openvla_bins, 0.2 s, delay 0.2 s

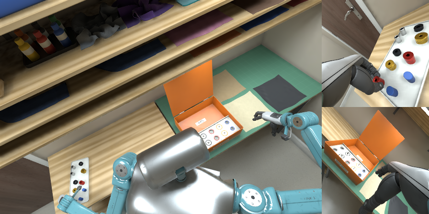R 537 100 937, 16 54 83, -55 -65 53, 96, tips 15 -12 123, 21 106 124, 4 106 125. L -546 578 1113, 16 54 83, 97 8 -24, 17, tips 16 -29 124, 21 -59 125, 4 -62 125. Base. Camera 1178, -16 -54 -83

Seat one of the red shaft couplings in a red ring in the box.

128 128 128 128 128 128 255 128 128 128 128 128 128 128 128 128 127 126 124 128 128 128 1 128 128 128 128 128 128 128 128 128 128 128 128
